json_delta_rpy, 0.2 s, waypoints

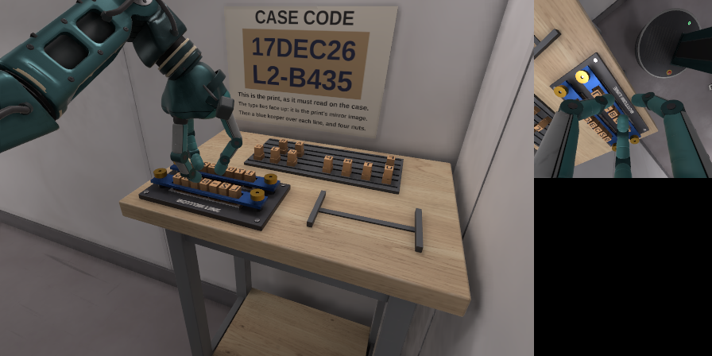R 363 179 111, 0 -1 -100, -95 32 0, 31, tips 0 -24 153, 20 12 152, -21 12 153. Base. Camera 275 -286 354, 34 80 -50, 92 -40 -1

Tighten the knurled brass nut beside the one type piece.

{"arm": {"position": {"x": 51.4, "y": 10.3, "z": -13.6}, "rotation": {"roll": 0.6, "pitch": 1.4, "yaw": 14.1}, "thumb": {"thumb_x": 0.0, "thumb_y": -0.1, "thumb_z": 0.0}, "index": {"index_x": 0.3, "index_y": -0.4, "index_z": 0.0}, "middle": {"middle_x": -0.2, "middle_y": -0.5, "middle_z": 0.0}}}
